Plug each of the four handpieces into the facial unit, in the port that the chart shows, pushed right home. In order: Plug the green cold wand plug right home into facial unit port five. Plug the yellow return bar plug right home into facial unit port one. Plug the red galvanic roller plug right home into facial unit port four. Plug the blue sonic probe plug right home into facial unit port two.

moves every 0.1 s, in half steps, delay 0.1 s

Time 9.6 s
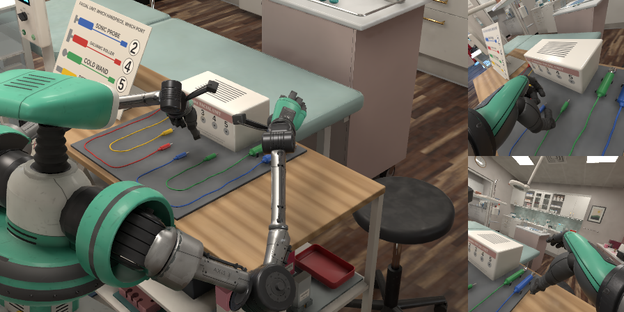C531 R524709641488567573540435565096t515488623i521606624m504606625r487607622l472604602e512738517 L472730664528595514521508403017t517476607i517431607m507456574r490460566l479461560e382705647

R478516599511474480500 L529534523501474489500
R473520596509474481500 L524538519501474489500e532512487
R464526592509474481500 L518542514501472489500
R457536582507474480500 L511544510501472489500
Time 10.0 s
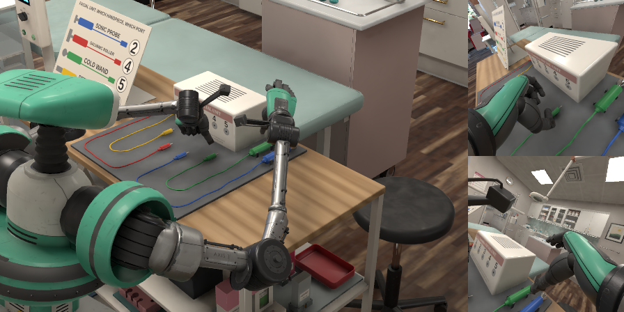C531 R518713662482564575517427566096t515488623i521606624m504606625r487607622l472604602e510735533 L478737669532592521541506409017t517475607i517430607m506456574r490460566l479461560e389708644

R451540573505474480500 L505544503501474489500
R452540560501474479500 L500540500501474489500
R459534548499474480500 L498532499501472489500
R470524537499474480500 L499522496502476491500
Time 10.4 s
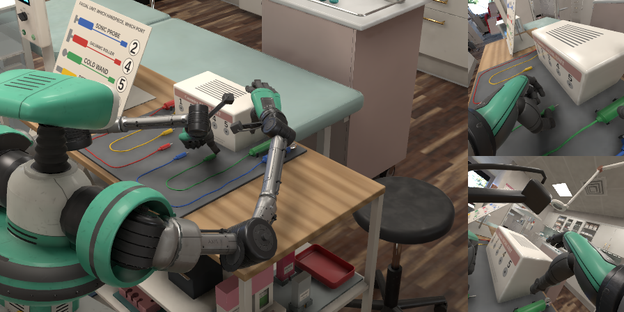C531 R507722677476565572493425566096t515488623i521606624m504606625r487607622l472604602e504732548 L479746670534590528559502419017t517475607i517430607m506456574r490460566l479461560e394713641

R478516526497474480500 L501512498500484494500
R488508516498478484500 L499506498
R495502505 L498502501501498498500
R498500501
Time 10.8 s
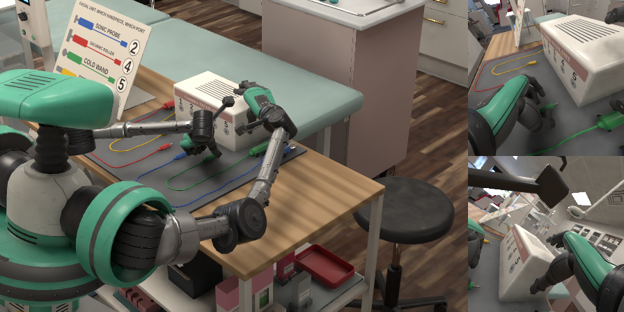C531 R503725682472569567473428564096t515488623i521606624m504606625r487607622l472604602e499726558 L479749670535588531567500425017t517475607i517430607m506456574r490460566l479461560e396716639

L499498498500500500500
hold
hold
R499506498 L502510499t500497500i500502501
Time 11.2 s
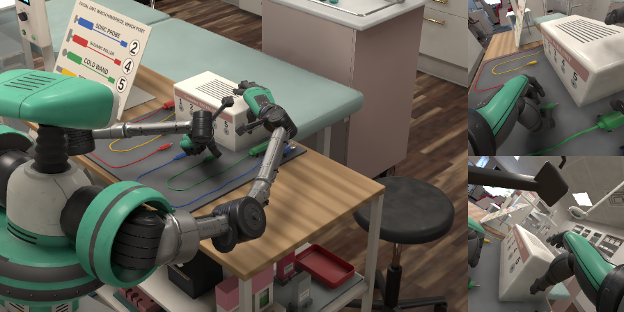C531 R503725682472569567473428564096t515488623i521606624m504606625r487607622l472604602e499726559 L479749670535588532567500425017t517475607i517430607m506456574r490460566l479461560e396716639

R498514499 L501520498t500497499i500502500
R497526497 L499532496t501491497i501508497m501500498r500500498l500500498e498508499
R497534497 L499536498t500500499i500502499m501500500r500500501l500501500
R499536498 L500530500t501495498i501507498m500500498r500500499l500500498
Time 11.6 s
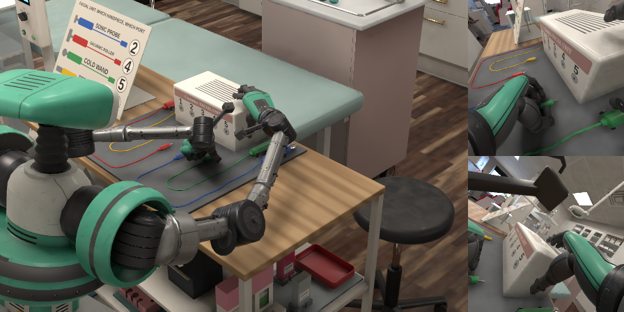C531 R503729681472570566473428564096t515488623i521606624m504606625r487607622l472604602e498727558 L479754669535588532567500425009t517470605i518435606m506456573r490460565l479461559e396717639

R500532500 L499518498t500503502i499498502m500500501r500500501l500500501
R500522500 Lt500503502
R501518502 Lt499505502i499496502m500500502
Rm500497501 Lt498506502i499495502m500500502
